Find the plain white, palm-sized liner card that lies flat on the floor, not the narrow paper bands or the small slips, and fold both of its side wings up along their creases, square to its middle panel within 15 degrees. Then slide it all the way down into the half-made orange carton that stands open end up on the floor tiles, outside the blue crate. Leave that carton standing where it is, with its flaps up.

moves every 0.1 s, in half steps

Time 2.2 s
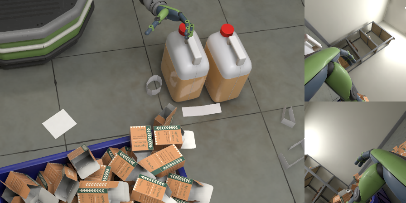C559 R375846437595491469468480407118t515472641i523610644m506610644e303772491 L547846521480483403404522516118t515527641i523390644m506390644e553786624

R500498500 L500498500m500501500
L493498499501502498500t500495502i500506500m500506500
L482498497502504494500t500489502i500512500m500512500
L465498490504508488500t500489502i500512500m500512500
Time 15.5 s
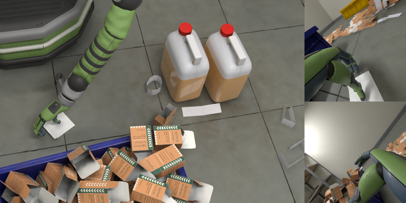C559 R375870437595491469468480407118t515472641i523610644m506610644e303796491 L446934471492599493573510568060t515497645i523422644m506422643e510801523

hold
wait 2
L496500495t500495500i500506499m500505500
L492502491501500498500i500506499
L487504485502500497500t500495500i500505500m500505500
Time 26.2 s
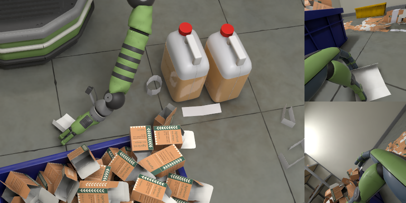C559 R375870437595491469468480407118t515472641i523610644m506610644e303796491 L465936468464592516560510580070t516502645i523417644m506416643e523832550

L502502501t498498500i500503500m500503500
L504502505t499496500i500505500m500505500
L507500508497500500500i500505500m500505500
L508500509t498495501i500505500m500505500
L508500509t498495501i500505500m500505500
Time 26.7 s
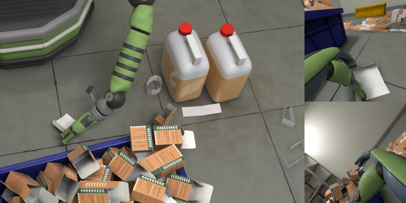C559 R375870437595491469468480407118t515472641i523610644m506610644e303796491 L466936469464592515560510580060t517497645i523423644m506422644e524832551

L509500507499498504500t498495501i500505500m500505500
L509500507503498510500t499496500i500505500m500505500
L511502506506498515500t499496500i500505500m500505500
L512504504507498518500t499496500i500505500m500505500
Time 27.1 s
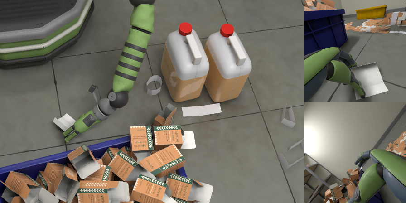C559 R375870437595491469468480407118t515472641i523610644m506610644e303796491 L467936470460590516559511580048t516491646i523429644m506429643e524833553

L511504506507496521500t498495500i500505500m500505500
L512502507507496523500t498500500i500505500m500505500
L512502507506494525500i500505500m500505500
L514504508506494525500i500505500m500505500
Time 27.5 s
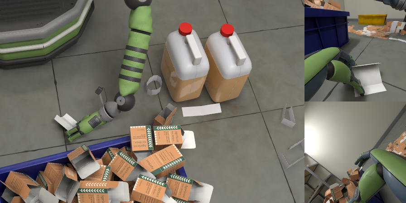C559 R375870437595491469468480407118t515472641i523610644m506610644e303796491 L468936471450585519556514582039t516488646i523434644m506434643e520838554

L514506508506492525500i500505500m500505500e472526501
L514506508505490526500i500505500m500505500e471522495
L513508510502488527500i500505500m500505500e471522495
L514508511501486528500i500505500m500505500
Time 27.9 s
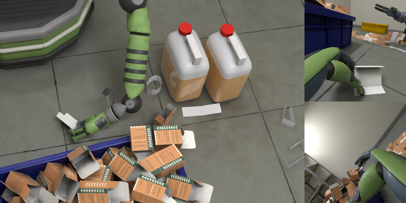C559 R375870437595491469468480407118t515472641i523610644m506610644e303796491 L470936471436574519548520585031t516487647i523441644m506441644e516842554

L512510514498484529500i500505500m500505500
L511512516498482529500i500505500m500505500e466528501
L506510515498486522500i500506500m500505500e477518500
L505510514i500506500m500505500
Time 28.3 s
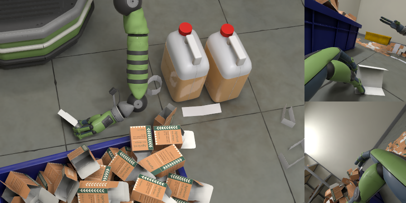C559 R375870437595491469468480407118t515472641i523610644m506610644e303796491 L472936473424564513537526589024t518486647i523447644m506447644e512845554

L501506511i500506500m500505500
L500506513i500506499m500505500
L500504513t497501499i500501499m501500500
Lt497495500i499503498m500501499
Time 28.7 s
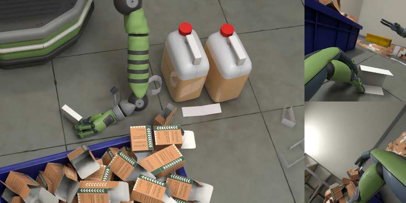C559 R375870437595491469468480407118t515472641i523610644m506610644e303796491 L472936474422562511535527590015t518484647i523454644m506453644e513845555

Lt497489500i498506497m500503498
Lt498486501i498509497m500505498
hold
Lt498488500i498508497m500506498
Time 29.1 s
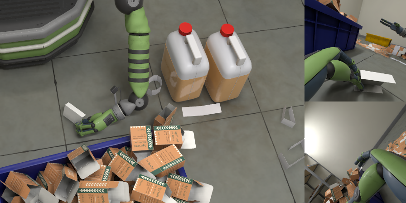C559 R375870437595491469468480407118t515472641i523610644m506610644e303796491 L472936475422562511535527590007t518477647i522458642m506454643e513845556

L499502502
hold
Lm499505498
hold
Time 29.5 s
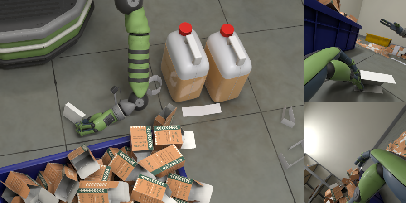C559 R375870437595491469468480407118t515472641i523610644m506610644e303796491 L472936475422562511535528590006t518478647i522458643m507455643e513845556

hold
L499500502
hold
L499498502
hold
